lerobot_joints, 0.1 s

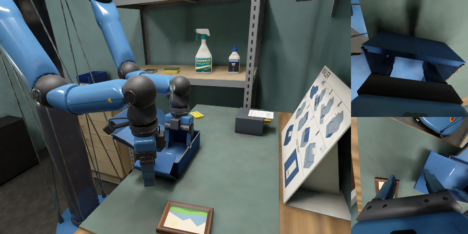R joints -3 26 75 3 -103 -32, 581 -176 967, -4 5 -100, -58 81 6, 74. L joints -15 19 75 9 -90 -67, 537 54 906, 2 -17 -98, 99 12 0, 74. Torso joints 808. Base. Camera 897 -537 1320, -49 78 -39, 86 51 -5
{"right_j1.pos": -3.3, "right_j2.pos": 26.4, "right_j3.pos": 74.7, "right_j4.pos": 2.9, "right_j5.pos": -103.3, "right_j6.pos": -31.8, "right_grip.pos": 79, "left_j1.pos": -15.2, "left_j2.pos": 18.6, "left_j3.pos": 75.2, "left_j4.pos": 9.2, "left_j5.pos": -90.1, "left_j6.pos": -67.4, "left_grip.pos": 79, "t1.pos": 807.8, "forward.pos": 0.0, "left.pos": 0.0, "turn_left.pos": 0.0}

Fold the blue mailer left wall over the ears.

{"right_j1.pos": -5.1, "right_j2.pos": 29.1, "right_j3.pos": 71.2, "right_j4.pos": 5.5, "right_j5.pos": -106.2, "right_j6.pos": -41.8, "right_grip.pos": 79, "left_j1.pos": -15.1, "left_j2.pos": 18.6, "left_j3.pos": 73.5, "left_j4.pos": 9.4, "left_j5.pos": -88.3, "left_j6.pos": -67.6, "left_grip.pos": 79, "t1.pos": 807.0, "forward.pos": 0.0, "left.pos": -0.1, "turn_left.pos": 0.0}
